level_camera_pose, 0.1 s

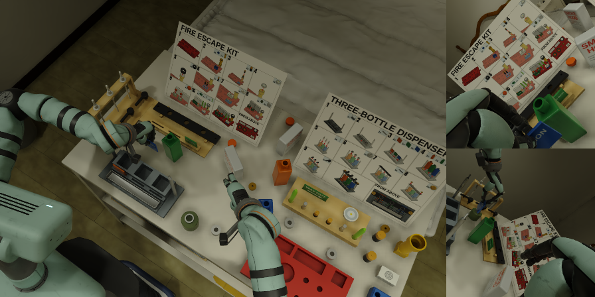R 25 928 325, -6 98 20, -29 -21 93, 81, tips 13 -10 103, 18 89 104, 3 90 105. L -230 1017 545, 3 100 4, -55 5 -83, 0, tips 13 -32 104, 17 -44 105, 3 -45 105. Base. Camera 1192, 0 89 45, 100 0 0
R506732331494598520471479593081t500500500i500500500m500500500 L442754386503600504445505417000t500500500i500500500m500500500 B500500500

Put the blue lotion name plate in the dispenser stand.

L443759371503600504445506417000t501489496i499508497m500503498
